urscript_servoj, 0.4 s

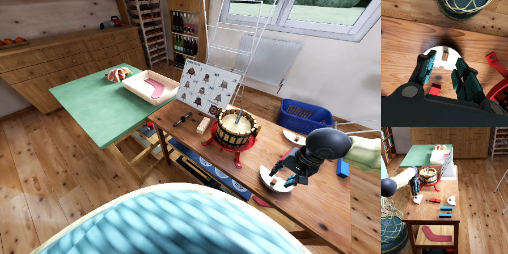R joints 118 58 60 141 -85 -75 -83, 473 -200 853, 0 0 -100, 33 94 0, 46. Torso joints 528. Camera 120 36 1375, 59 32 -74, 47 -88 0
servoj([2.0652, 1.0178, 1.0470, 2.4618, -1.4807, -1.3174, -1.4408])
rq_move(150)
set_torso([0.528])

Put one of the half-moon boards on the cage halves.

servoj([2.0572, 1.0179, 1.0379, 2.4618, -1.4955, -1.3093, -1.4743])
